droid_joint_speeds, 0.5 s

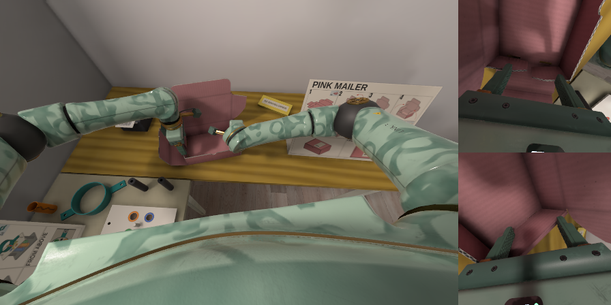R joints 68 23 -103 100 47 -92 41, 492 -85 836, 62 -7 -78, 78 -11 62, 79. L joints 77 29 -96 91 101 -90 3, 464 128 858, -2 -1 -100, -100 -4 2, 79. Torso joints 361. Base. Head -8 62. Camera 117 -9 1379, 47 -7 -88, -14 -99 0

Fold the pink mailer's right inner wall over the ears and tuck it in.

[-0.02, -0.03, -0.01, -0.06, -0.03, 0.03, -0.01, 0.27, 0.00, 0.00, 0.00, -0.01, 0.00, 0.00, -0.01, 0.28, -0.001, 0.000, 0.000, 0.000, 0.00, 0.00]
